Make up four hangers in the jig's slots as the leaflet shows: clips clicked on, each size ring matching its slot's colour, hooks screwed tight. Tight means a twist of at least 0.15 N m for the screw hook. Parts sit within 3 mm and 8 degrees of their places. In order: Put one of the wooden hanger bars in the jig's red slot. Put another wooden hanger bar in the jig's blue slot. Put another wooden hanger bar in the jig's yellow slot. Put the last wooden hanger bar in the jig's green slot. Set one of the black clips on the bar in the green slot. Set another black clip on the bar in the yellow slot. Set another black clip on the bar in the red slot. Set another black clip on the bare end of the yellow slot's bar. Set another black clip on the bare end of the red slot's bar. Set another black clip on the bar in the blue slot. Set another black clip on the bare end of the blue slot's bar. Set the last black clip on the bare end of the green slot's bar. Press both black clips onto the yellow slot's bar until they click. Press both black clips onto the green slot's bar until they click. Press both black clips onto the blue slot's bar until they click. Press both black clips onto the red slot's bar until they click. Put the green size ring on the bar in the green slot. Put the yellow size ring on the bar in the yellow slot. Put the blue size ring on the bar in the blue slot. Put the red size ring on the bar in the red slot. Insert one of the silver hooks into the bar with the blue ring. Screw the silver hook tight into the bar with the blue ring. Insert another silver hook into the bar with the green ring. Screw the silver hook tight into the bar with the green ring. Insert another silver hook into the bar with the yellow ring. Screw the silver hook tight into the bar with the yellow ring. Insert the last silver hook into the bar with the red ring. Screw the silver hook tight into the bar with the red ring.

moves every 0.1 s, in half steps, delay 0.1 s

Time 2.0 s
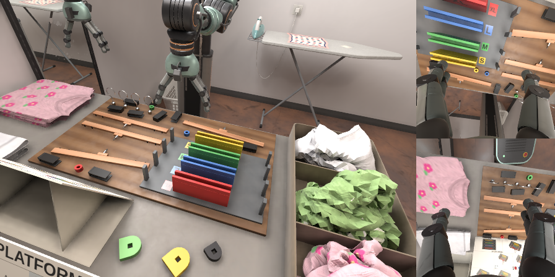C540 R388574464500600500599500488126t500425646i512574647m488574647e363449501 L486586390500600500401500512126t500575645i512426647m488426647e509540466

R502498504 L502498502
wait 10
R500498502
R498496500498502500500
R496496500
R494496502498502500500
R492496501496504500500
R492496499496504498500
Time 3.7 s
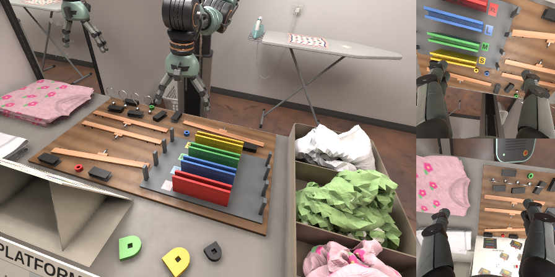C540 R387574463500600499599500486126t500425646i512574647m488574647e361450503 L486586390500600500401500512126t500575645i512426647m488426647e509540466

R488496499496504498500
R486496497496506498500
R486496497494508498500
R484498497494508498500
R484498499494508498500
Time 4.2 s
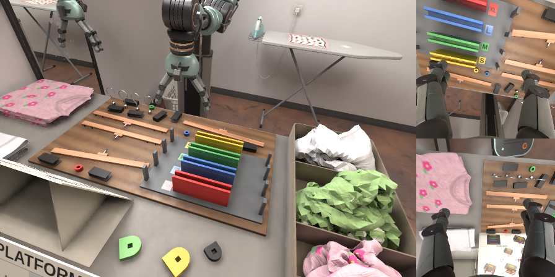C540 R383573462502600494598497481126t500425646i512574647m488574647e354457512 L486586390500600500401500512126t500575645i512426647m488426647e510540466

R484500497492510499500
R482502497492510499500
R482502497492510499500
R484504497492512499500
R486506497494514498500
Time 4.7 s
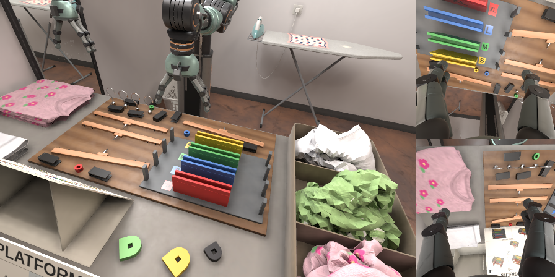C540 R378574460504599487596493473126t500425646i512574647m488574647e345471526 L486586390500600500401500512126t500575645i512426647m488426647e510540466

R488508497494514496500
R490510497492514497500
R494512498492514497500e494588545
R496514498494514496500e501580538
R498516496494514496500e507582532
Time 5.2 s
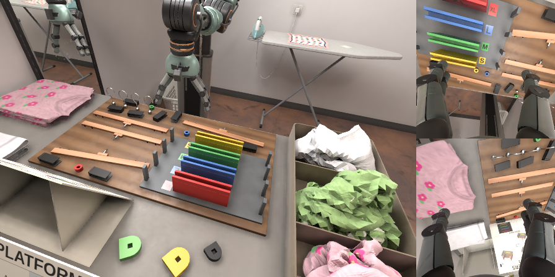C540 R375578458505598479591487460126t500425646i512574647m488574647e342495539 L486585390500600500401500512126t500575645i512426647m488426647e510540465

R504518496494516495500e510590527
R507518493496516494500
R509518493496516494500
R516518495496516494500
R519518492498514494500
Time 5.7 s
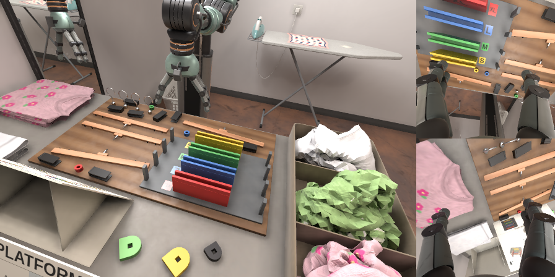C540 R376584455507596475583480448126t500425646i512574647m488574647e348518545 L486585390500600500401500512126t500575645i512426647m488426647e510540465

R523518490497514492500
R525518490497514492500
R529518490499514492500
R531514489500512494500
R533512489500510494500
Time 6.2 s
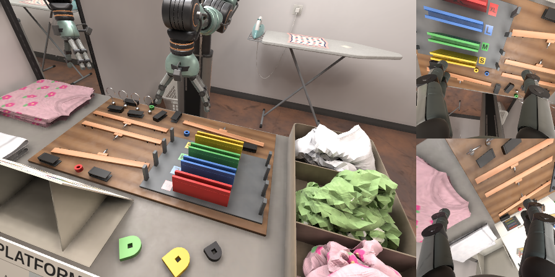C540 R382589452511595472574473438126t500425646i512574647m488574647e360540545 L486586390500600500401500512126t500575645i512426647m488426647e510540465

R533510489501510492500
R533508491501510492500
R533506491501508492500
R531506491502506494500
R529504492502506494500
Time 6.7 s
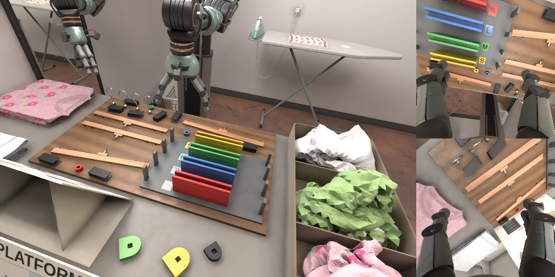C540 R391592448515595472566469431126t500425646i512574647m488574647e372553542 L486586390500600500401500512126t500575645i512426647m488426647e510540465

R528502494502506494500
R524500494502504496500
R522500496500504498500
R518500497500502498500
R514498499502502498500
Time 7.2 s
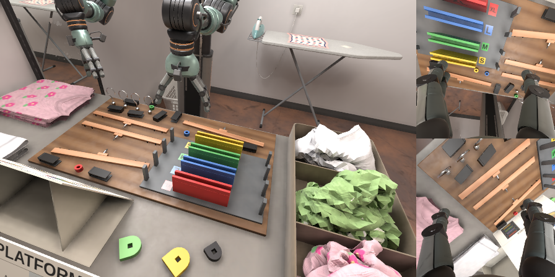C540 R397593446518594472561467428126t500425646i512574647m488574647e380559539 L486586390500600500401500512126t500575645i512426647m488426647e509540465

hold
R504498502
R502498502
hold
hold
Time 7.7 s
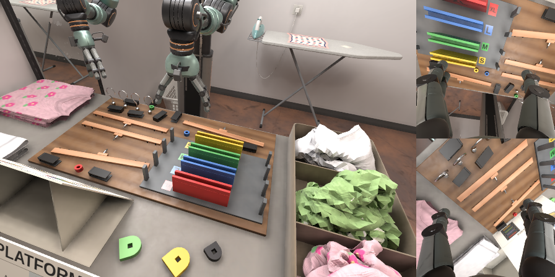C540 R399593446519594473561467427126t500425646i512574647m488574647e381559538 L486586390500600500401500512126t500575645i512426647m488426647e509540465

hold
hold
R502496504
R504496504
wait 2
R498500496500504500500t500502500i500498500m500498500 L504504506498510504500t500497500i500503500m500503500
R493506491500508500500t500511500i500489500m500489500 L505512508497524510500t500489500i500511500m500511500
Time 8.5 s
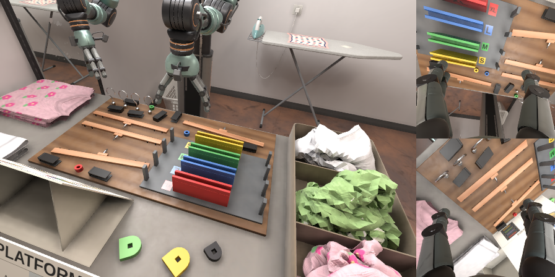C540 R399593446519594473560467427126t500425646i512574647m488574647e381559538 L486586390500600500401500513126t500575645i512426647m488426647e509540465

R491512483502512500500t500512500i500488500m500488500 L505522510495540514500t500488500i500512500m500512500
R486518475502518500500t500510499i500489499m500489499 L507528509491554519500t500490500i500511500m500511500
R483526465504524500500t500507499i500490499m500490499 L509534515488566523500t500492500i500511500m500511500
R483534461506528500500t500506500i500489500m500489500 L510534519482576526500t500494500i500511500m500511500
R484542455508532499500t500506500i500488500m500488500 L510530523474580524500t500494500i500511500m500511500
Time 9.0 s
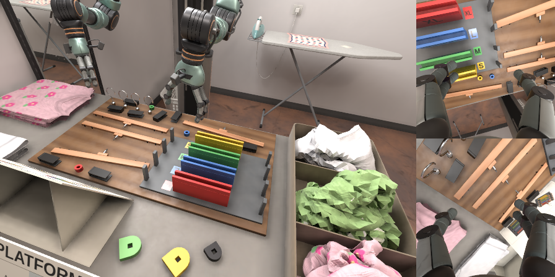C540 R394599438515595473547469417100t500440645i512557646m488557646e385562533 L487593393482598496420487559099t500560646i512443647m488443647e514548471

R488548451510536501500t500506500i500487498m500487498 L510524523468578523500t500494500i500511500m500511500
R500552450514536501500t500508500i500488494m500488494 L510518527464578521500t500493500i500511500m500511500
R512550455514532501500t500508500i500487488m500487488 L510512527461576517500t500492500i500511500m500511500
R525546458514528503500t500509499i500488486m500488486 L511508531457574516500t500492500i500512500m500512500
R535544459516526503500t500509496i500489490m500489490 L511504535451576514500t500491500i500512500m500512500
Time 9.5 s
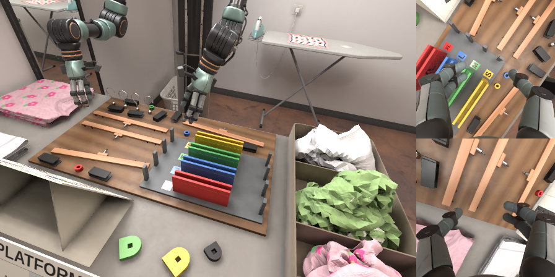C540 R394613425508598482518480404068t500451646i512536638m488536638e399565517 L488598399458590487482505598073t500550646i512460647m488460647e524560483

R545534464516520503500t500509492i500496495m500496495 L511496537449572512500t500491500i500512500m500512500
R552528470514516505500t500510489i500498499m500498499 L507492540447570510500t500491500i500512500m500512500
R548520476512512505500t500512488i500497500m500497500 L505488540445564508500t500489500i500511500m500511500
R545514480510508505500t500510492i500497500m500497500 L505486542444560506500t500488500i500506500m500506500
R537508485508504503500t500506497i500499500m500499500 L503484536452550504500t500487500i500504500m500504500
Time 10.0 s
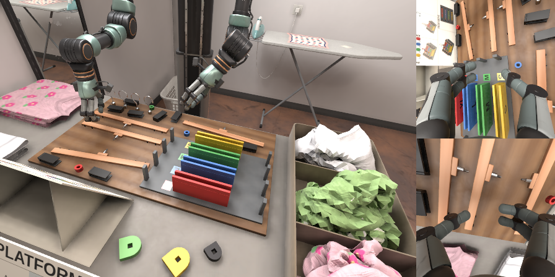C540 R406622416503600495503495400043t500468632i512528631m488528631e414562500 L490597409439576479540553575041t500535646i512477647m488477647e534568498

R531504489506502504500t500499503i500496499m500496499 L502484530462538503500
R522502494t500494502i500499500m500499500 L502488522474526502500t500494498i500507498m500507498
R514500499502502502500t500502498 L501492516484516501500t500496500i500501500m500501500
R506500500t500503497i500497499m500497499 L499496508492508501500t500494498i500504499m500504499
Rt500501498i500501500m500501500 L498498504t500490497i500506498m500506498
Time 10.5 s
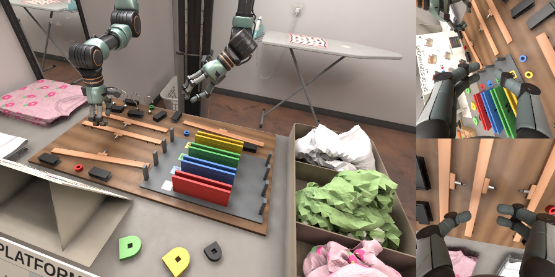C540 R412624414500600500501500400039t500469631i512525631m488525631e420559494 L490594415431569477556570544024t500523645i512482646m488482646e540570506

R500498502t500502499i500501500m500501500 Lt500499500i500498500m500498500
hold
hold
hold
Rt500501500
L502496504
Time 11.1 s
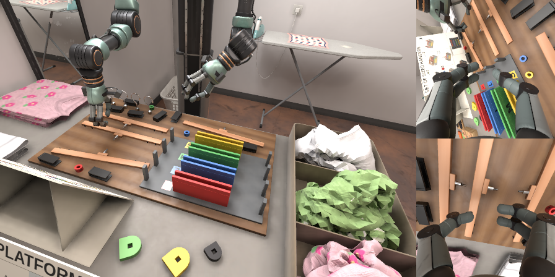C540 R412624414500600500501500400036t500472629i512526630m488526630e420559493 L490594415431569477556570544023t500521645i512480646m488480646e540570506

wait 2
L500498502
hold
B503501498
B513504493
B526508485
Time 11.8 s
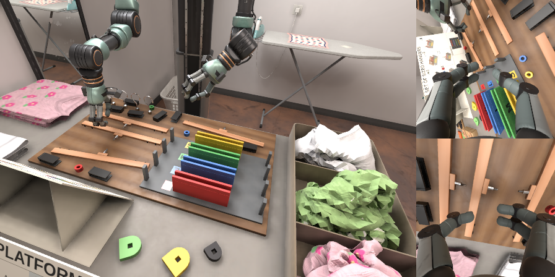C540 R412623414500600500501500400036t500473629i512526630m488526630e420559493 L490593415431569477556570544024t500521645i512480646m488480646e540570506

B538511478
B548514472
B553515469
B553515469
B548514472
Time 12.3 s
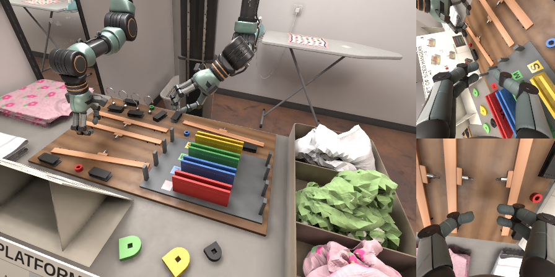C540 R404624398500600500492500400036t500473629i512526630m488526630e419559476 L482594393429569483559570539024t500521645i512480646m488480646e539570479

B543512475
L499494512498500500500 B531509481
B518505489
hold
hold
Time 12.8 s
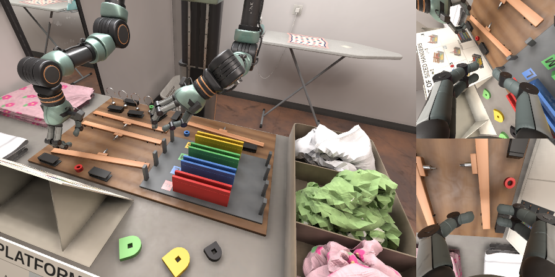C540 R395624384500600500484500401036t500473629i512526630m488526630e417560462 L472594372428569489562570534024t500521645i512480646m488480646e537570455

hold
hold
hold
hold
hold
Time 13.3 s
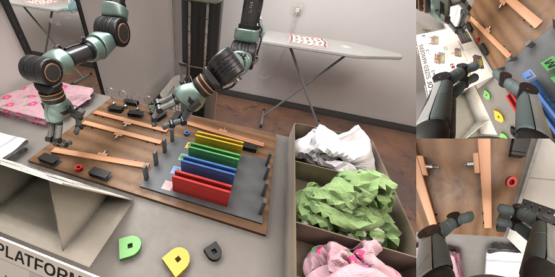C540 R395624385500600500484500401036t500473629i512526630m488526630e417559462 L472594374428569489562570534024t500521645i512480646m488480646e537570455

hold
L502496506
hold
R500504502
R500516500 L498500498
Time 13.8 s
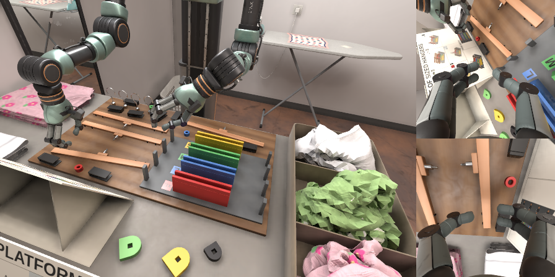C540 R395623385500600500484500401036t500473629i512526630m488526630e417559462 L472593374428569489562571534024t500521645i512480646m488480646e537570455

R500524500 L498500498
R500524502 L500500500
R502518504
R502508504
hold
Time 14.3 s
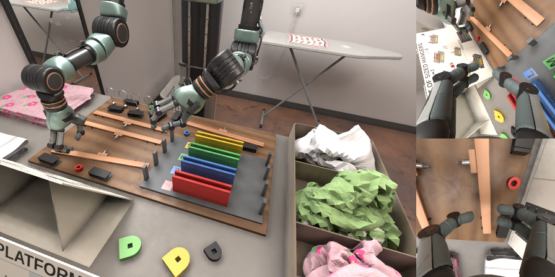C540 R395629385500600500484500401036t500473629i512526630m488526630e416559461 L472594373428569489562571534024t500521645i512480646m488480646e537570454

hold
L500498502
hold
R500498502
R498498502
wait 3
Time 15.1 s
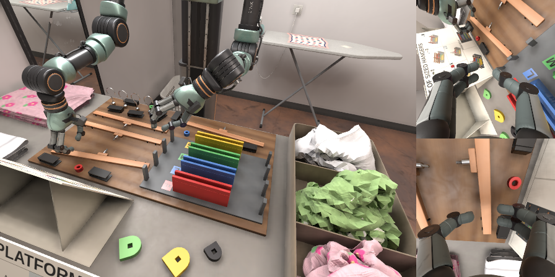C540 R395630385500600500484500401036t500473629i512526630m488526630e416559461 L472594373428569489562571534024t500521645i512480646m488480646e537570454

R502512500
R502526500
R502536502
R502542504
R502536504
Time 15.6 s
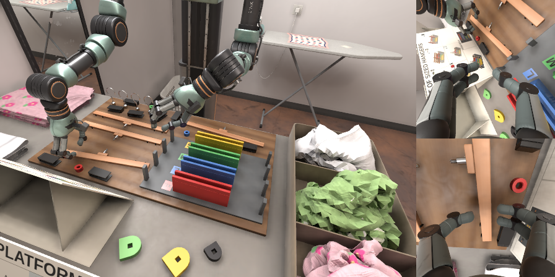C540 R395636385500600500484500401036t500473629i512526630m488526630e416558460 L472594373428569489562571534024t500521645i512480646m488480646e537570454

R500526504
R500518502
R500512502
hold
R502504504
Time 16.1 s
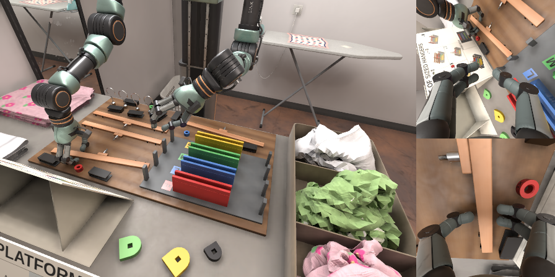C540 R395642385500600500484500401035t500473629i512525630m488525630e415556457 L472594373428569489562571534024t500521645i512480646m488480646e537570454

Ri500501501m500501501
Rt500504501i500497501m500497501
Rt500512501i500489501m500489501
Rt500507501i500495501m500495501
Rt500504498i500496499m500496499
Rt500508495i500494496m500493496
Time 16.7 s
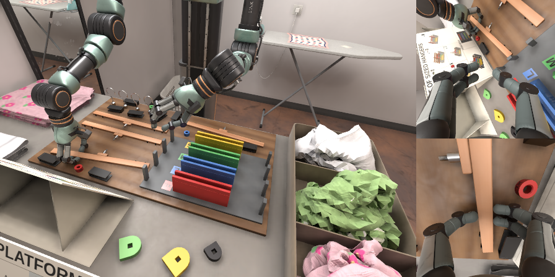C540 R395642385500600500484500401022t500480630i512519631m488519631e415556457 L472594373428569489562571534024t500521645i512480646m488480646e536570454

Rt500512493i500490495m500490495
Rt500511494
Rt500511494i500490496m500489496
Rt500512494i500489496
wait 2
R500488502500500500500
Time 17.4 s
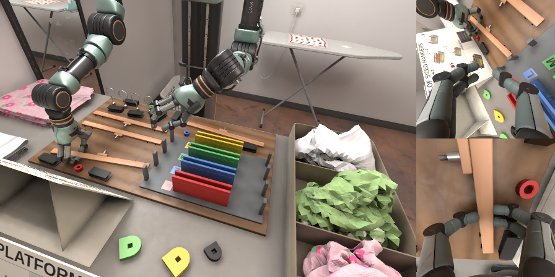C540 R395642385500600500484500401019t500482628i512518629m488518629e415556457 L472594373428569489562571534024t500521645i512480646m488480646e537570454

R500474502 L500498502500502500500
R500454500
R502438502
R502418502
R502404502
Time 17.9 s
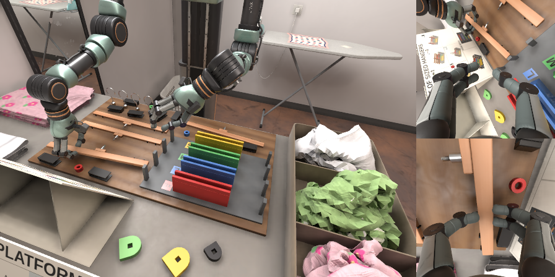C540 R395634384500600499484499401019t500482628i512518630m488518629e416558460 L472594373428569490563570533024t500521645i512480646m488480646e537570454

R506406500502502498500t500511494i500490495m500490496
R514418497504506494500
R532438495507516487500m500491496
R550458498511524481500
R568478499516532475500
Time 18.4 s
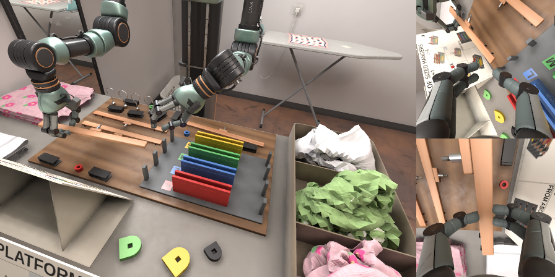C540 R399612384505600501478502402019t500482628i512518630m488518629e418558460 L472594373428569490563570533024t500521645i512480646m488480646e537570454

R582492499520538470500t500510495
R593502503525542468500
R595506504532542469500
R595506506534540473500
R593502511536540475500
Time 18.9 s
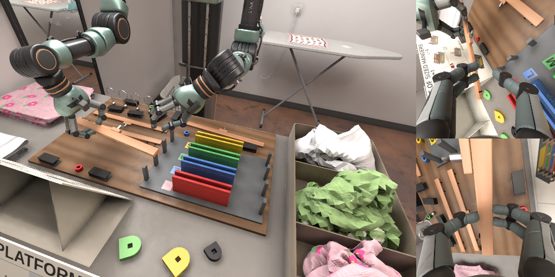C540 R425610384536592518448535422019t500482628i512518630m488518629e421552451 L472594373428569490563570533024t500521645i512480646m488480646e537570454

R585496513536538477500
R575490514537534481500
R563490515533526485500
R549490512527520488500
R533492509519514492500
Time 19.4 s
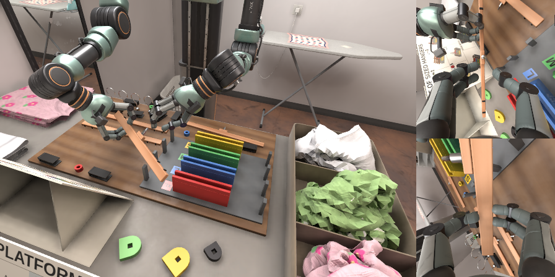C540 R446609387558575531438566458019t500482628i512518630m488518629e424547446 L472594373428569490563571533024t500521645i512480646m488480646e537570454

R521492506512508495500
R510494505504504498500
hold
hold
hold
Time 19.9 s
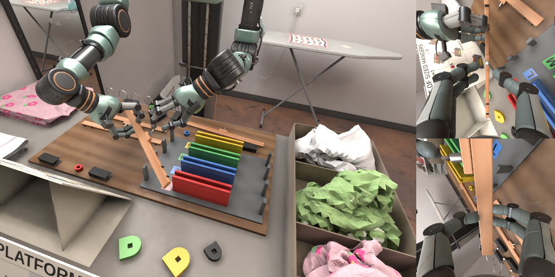C540 R450608388562571534437571467019t500482628i512518630m488518629e424547445 L472594373428569490563571533024t500521645i512480646m488480646e537570454

L492512501504496502500
L482528497506492504500
L470534496504494504500
L464534497t500497500i500503500m500503500
L470526498t500496500i500504500m500504500
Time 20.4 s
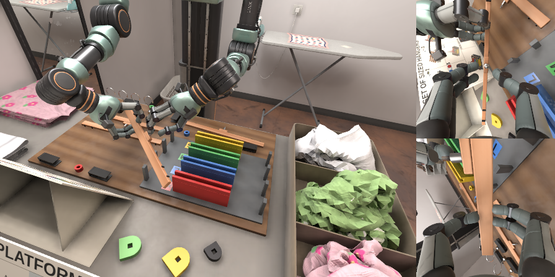C540 R450608388562571534437571467019t500482628i512518630m488518629e424547445 L468599372427568489560571538024t500521645i512480646m488480646e533570454

L478518502t500496500
L490508501t500496500i500504500m500504500
L498500502t500496500i500504500m500504500
Lt500496500i500504500m500504500
Lt500496500i500504500m500504500
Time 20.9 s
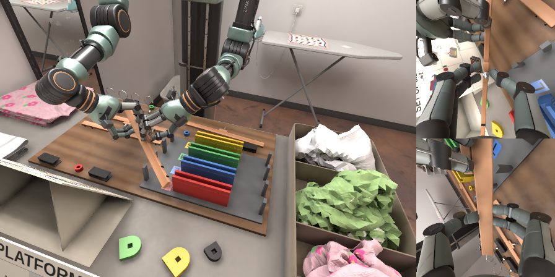C540 R450608388562571534438571466019t500482628i512518630m488518629e424547445 L463604372427568489560571538013t500515645i512485646m488485646e529569454

Lt500496500i500504500m500504500
Lt500501500i500504500m500504500
Rt500508496i500492496m500493498 Lt500495498i500503499m500503499
Rt500503499i500497499m500498500 Lt500486494i500509496m500509496
Rt500499500i500501500m500501500 Lt500477488i500515493m500515493
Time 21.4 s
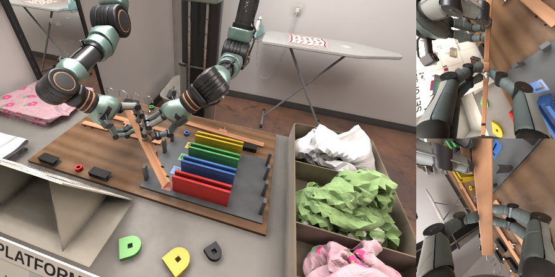C540 R450608388562571534438571467019t500482629i512518630m488518630e424547445 L463603372427568489560571538007t500513645i512489647m488489647e529569454

Rt500498500i500502500m500502500 Lt500477487i500517492m500517492
Rt500497500i500503500m500503500 Lt500477488i500518492m500518492
Rt500496500i500504499m500504499 Lt500478488
Rt500494500i500505500m500505500 L500498502i500518491
Lm500518491
